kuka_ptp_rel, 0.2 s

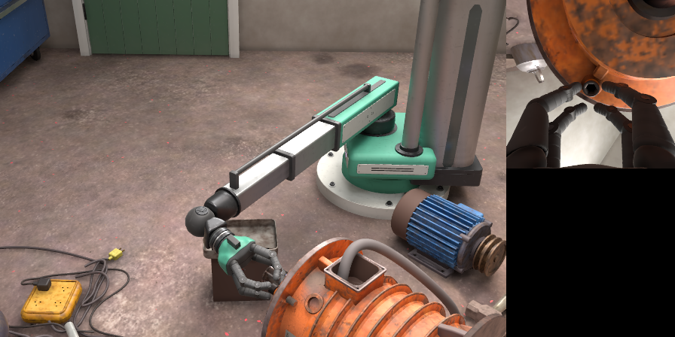R joints -56 211 211 80 -81 -163, 376 914 299, -72 67 -17, -69 -67 26, 29, tips 18 -20 146, 18 24 146, -18 12 144, -18 -14 145. Torso joints 11. Camera 349 1907 1184, 6 -86 -51, -100 -6 -1

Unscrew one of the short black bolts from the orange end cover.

GRIP(31.3)
SET_thumb({thumb_x -0.5, thumb_y 0.4, thumb_z 0.2})
SET_index({index_x 0.0, index_y -3.3, index_z 0.3})
SET_middle({middle_x 0.0, middle_y 4.1, middle_z 1.0})
SET_ring({ring_x 0.0, ring_y -2.2, ring_z 0.8})
